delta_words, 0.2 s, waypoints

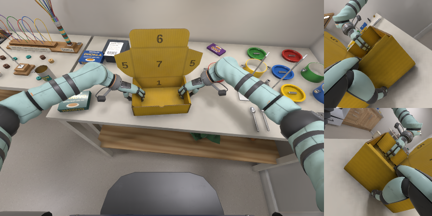R 115 533 390, -14 99 0, -99 -14 -2, 5, tips 12 40 102, 18 57 105, 4 58 105. L -120 528 370, 9 100 1, -99 9 -13, 25, tips 13 -28 102, 19 -66 106, 3 -65 106. Base. Head 0 52. Camera 550, 0 85 53, 100 0 0

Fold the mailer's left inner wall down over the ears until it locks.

R right 3 down 5 tipaway 0 close 5t501507497i499491498m500495499 L up 2 tipright 1 close 15t502478490i499523494m500510497 B500500500
